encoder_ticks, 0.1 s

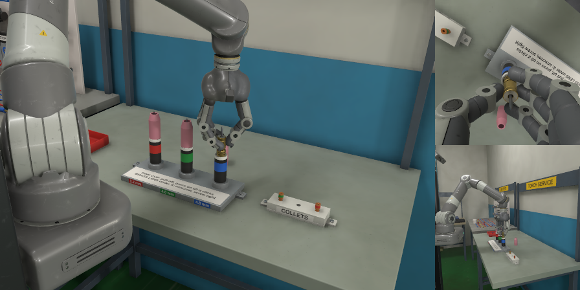R joints -62 37 -77 117 22 73 173, 515 11 148, 0 0 -100, -67 74 0, 15, tips 0 -16 176, 30 9 175, 0 23 179, -30 6 175. Torso joints 716. Camera -243 -601 570, 70 58 -41, 65 -76 3
1338,2470,1168,3375,2296,2876,4014,15,0,-16,176,30,9,175,0,23,179,-30,6,175,716

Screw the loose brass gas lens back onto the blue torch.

1334,2480,1160,3374,2303,2883,4003,1,0,-14,175,30,9,175,0,17,178,-30,6,175,716
